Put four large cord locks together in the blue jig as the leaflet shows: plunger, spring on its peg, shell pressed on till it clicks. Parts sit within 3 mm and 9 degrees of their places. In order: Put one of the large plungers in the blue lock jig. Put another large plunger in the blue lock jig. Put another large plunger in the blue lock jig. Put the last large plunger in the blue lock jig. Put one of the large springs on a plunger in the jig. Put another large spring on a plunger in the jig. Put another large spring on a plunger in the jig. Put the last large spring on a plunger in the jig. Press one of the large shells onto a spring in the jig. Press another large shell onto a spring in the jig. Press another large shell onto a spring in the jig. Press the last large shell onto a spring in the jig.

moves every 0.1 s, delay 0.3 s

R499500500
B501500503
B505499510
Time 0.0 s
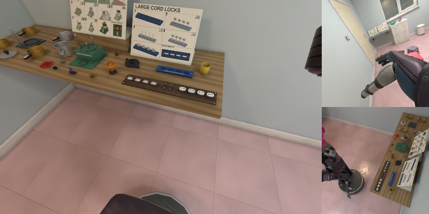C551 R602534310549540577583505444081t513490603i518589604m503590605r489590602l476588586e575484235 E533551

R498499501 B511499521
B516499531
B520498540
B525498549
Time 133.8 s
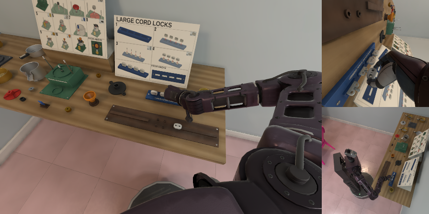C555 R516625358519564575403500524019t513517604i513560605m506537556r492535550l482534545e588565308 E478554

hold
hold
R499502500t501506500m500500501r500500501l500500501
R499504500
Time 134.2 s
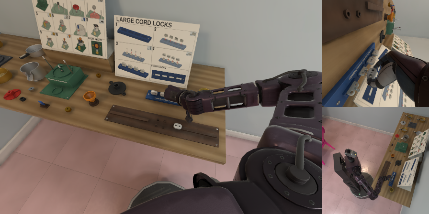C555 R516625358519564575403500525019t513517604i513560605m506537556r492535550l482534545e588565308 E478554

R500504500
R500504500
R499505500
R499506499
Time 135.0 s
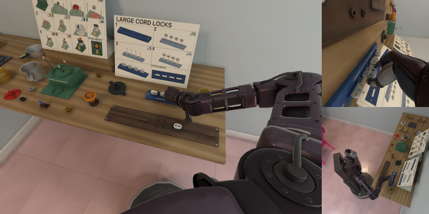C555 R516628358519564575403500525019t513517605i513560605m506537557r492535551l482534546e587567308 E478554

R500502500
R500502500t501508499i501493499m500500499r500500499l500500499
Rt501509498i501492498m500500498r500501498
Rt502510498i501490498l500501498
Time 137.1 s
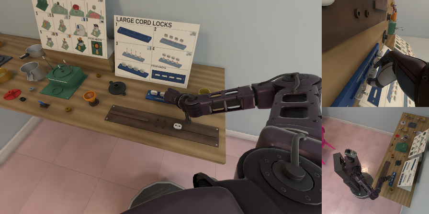C555 R516630358519564575403500525019t513517605i512561605m506537556r492535550l482534545e587568309 E478554

hold
Rm500500501r500500501l500500501
Rm500500502r500500502
hold
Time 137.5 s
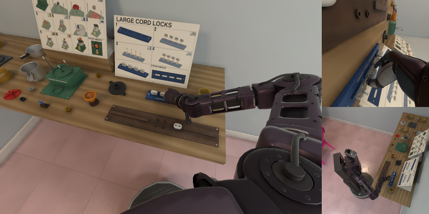C555 R516630358519564575403500525024t513514605i512564605m506537556r492535550l482534545e587568308 E478554

hold
R500499499
R500498499
R500496500l500499501
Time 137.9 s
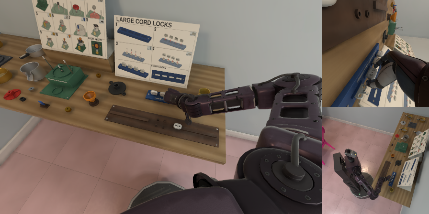C555 R516630358519564575403500525026t513513605i512564605m506537557r492535551l482534546e587568308 E478554

R500492500497500501500m500499503r500500502l500500501
R500487500492500502500l500500501
R500486498487500503500t499501500m500499503l500500501e505483499
R500490495484500504500m500500502r500500502l500500501e505482499
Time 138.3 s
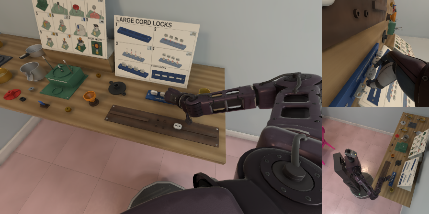C555 R516629358519564574403500525026t513513605i512565605m506537558r492535552l482533546e588567308 E478554

R501493492483500505500l500500501e505483498
R501494490482500505500l500500501e504484498
R501495488482500504500m500500501r500499501l501499502e503487498
R501496486482500504500
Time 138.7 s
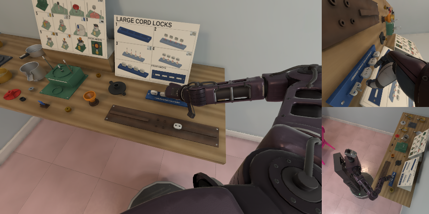C555 R516624356515579560403500525025t512513605i512565605m506536561r492535554l482534548e590561308 E478554

R502497484481500505500
R502498482481500505500
R502499481482501504500
R502500481482501504500
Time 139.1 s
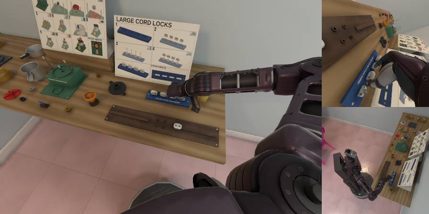C555 R517623350509592537403500524025t512514605i512565605m506536562r492534555l482533550e591555307 E478554

R502500480481500505500
R502500480481500505500
R502501481482500504500
R502503480482500504500
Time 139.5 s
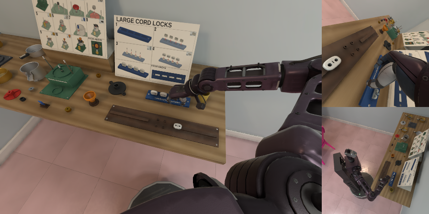C555 R518623342503599511403500525025t512514605i512565605m506536562r492534555l482533550e593552305 E478554

R501503481481500505500
R501503482481500505500
R502504483482500505500
R502505485482500504500
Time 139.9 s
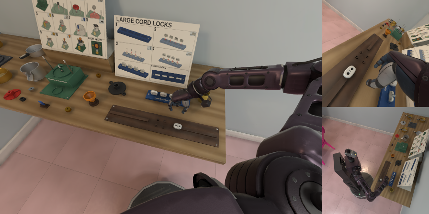C555 R519624333496599484403500525025t512514605i512565605m506536562r492534555l482533550e594553304 E478554

R501506487482500504500
R500506489481500505500
R501506491483500504500
R501507493487500503500
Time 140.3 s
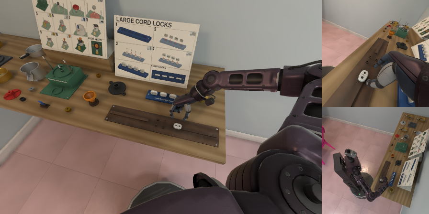C555 R520625325489590458403500525025t512514605i512565605m506536562r492534555l482533550e594555304 E478554

R500506496491500502500
hold
R499500499
hold
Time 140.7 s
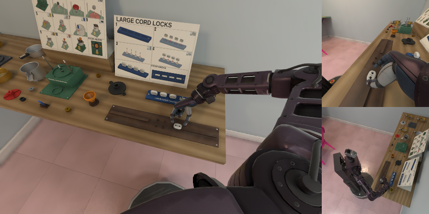C555 R520628321484578439403500525025t512514605i512565605m506536562r492534555l482533550e591559306 E478554

hold
R499503499
R498506499
R498507499
